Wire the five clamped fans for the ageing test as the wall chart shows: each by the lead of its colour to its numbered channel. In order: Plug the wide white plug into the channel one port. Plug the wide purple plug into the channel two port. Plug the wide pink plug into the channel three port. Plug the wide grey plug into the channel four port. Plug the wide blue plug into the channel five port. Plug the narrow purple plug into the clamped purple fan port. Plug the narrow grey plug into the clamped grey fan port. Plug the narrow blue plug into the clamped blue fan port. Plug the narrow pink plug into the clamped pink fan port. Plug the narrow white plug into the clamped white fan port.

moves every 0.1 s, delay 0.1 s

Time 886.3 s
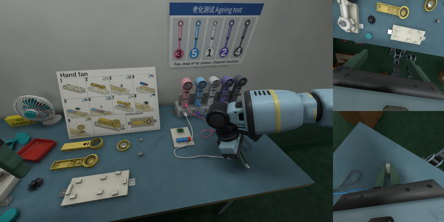C537 R571603308552578465443501418011e604529291 L420555277500600499600500510110e361524232

R509463487499528500500
R509467487499528499500e521489482
R509470487499529499500e522490480
R508472489500529500500e522493479
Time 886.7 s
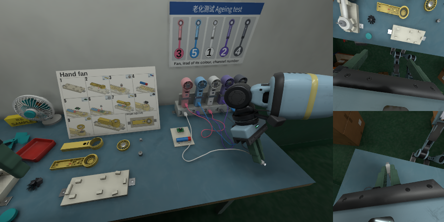C537 R575587302535578448416501446011e614524284 L420554277500600499600500510110e361524232

R507476491500529500500e521496479
R505478494500529500500e519497480
R504480498499528500500e517498481
R502483501499528500500e515501483
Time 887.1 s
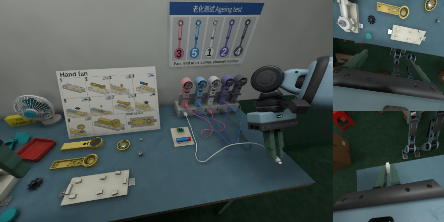C537 R578576298510579439401502487011e623521275 L420554277500600499600500510110e361524232

R500486504500529500500e513502485
R499488507500529500500e513504485
R498490510500528500500e512508487
R497491513500528500500
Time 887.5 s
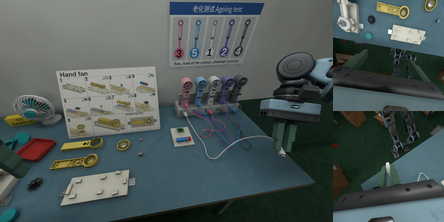C537 R578569300483579440404502529011e629522268 L420554277500600499600500510110e361524232

R496493515500529501500
R495495517500529501500e510511489
R494496519500529500500e509510489
R494498521500529500500
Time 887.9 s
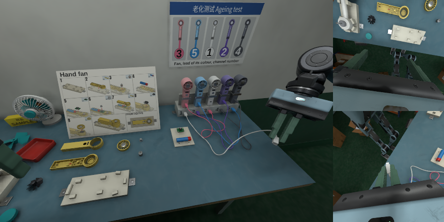C537 R576566306460579453425501566011e633526263 L420554277500600499600500510110e361524232

R494499522501529500500
R494499523501529500500
R494499524501529500500
R494500525500528501500
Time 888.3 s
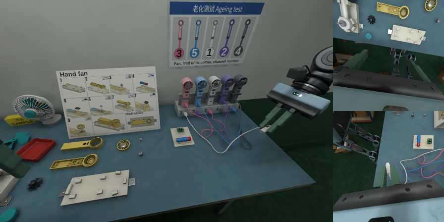C537 R574566315444579475460501592011e636528259 L420554277500600499600500510110e361524232

R495501525500528501500
R495501525500529500500
R495501525501529500500
R495502527501529500500
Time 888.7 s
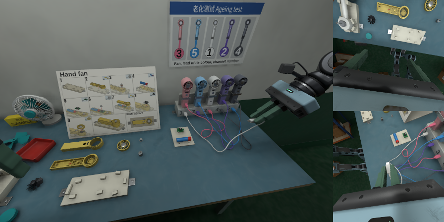C537 R571566326439579500502501600011e638530256 L420554277500600499600500510110e361524232

R495503528501529500500
R495504529500529500500
R495505530500529501500
R493508532500529501500
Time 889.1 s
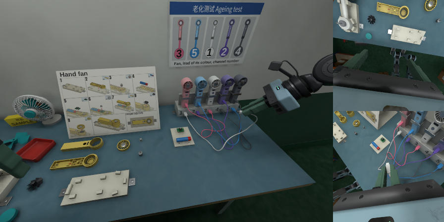C537 R569567338445579527544499590011e638529256 L420554277500600499600500510110e361524232

R492510535501529500500
R491514539501529500500
R490518543500529500500
R489523544500529500500
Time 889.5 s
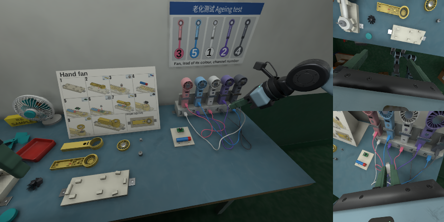C537 R566572353461578549577499564011e633526264 L420554277500600499600500510110e361524232

R490527544500529500500
R493530539500525500500
R496530531501520500500e469502529
R498525524501514499500e475504522
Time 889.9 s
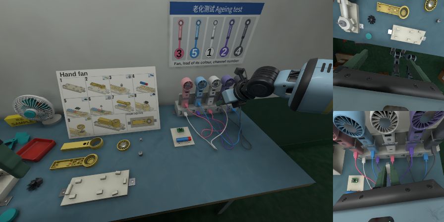C537 R562582371483578560596499528011e619524279 L420554277500600499600500510110e361524232

R499514520500508499500
R500507514
R500503506500501500500
hold
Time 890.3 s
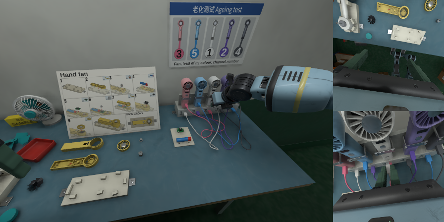C537 R561590380492578562599498515011e611526287 L420555277500600499600500510110e361524232

hold
hold
R501501501
R501501503499500500500
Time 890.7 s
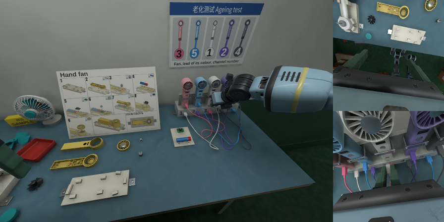C537 R561590381492578563599498515011e611526287 L420555277500600499600500510110e361524232

R501501505
R500500506
R499500506
R499500505
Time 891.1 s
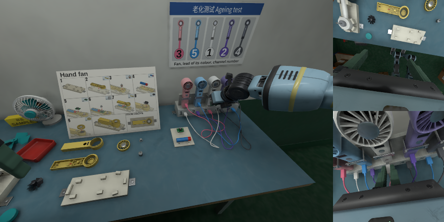C537 R561590383492578562599499515011e610527288 L420555277500600499600500510110e361524232

R500500505
R500500506
R499500506
R499501507
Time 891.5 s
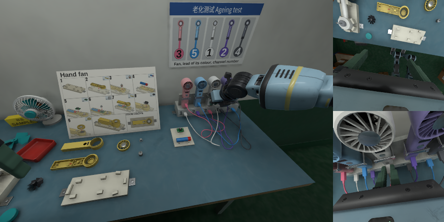C537 R561590385492578562599499515011e608528289 L420555277500600499600500510110e361524232

R499501508
R499501509
R499501510
R500501501500500500500
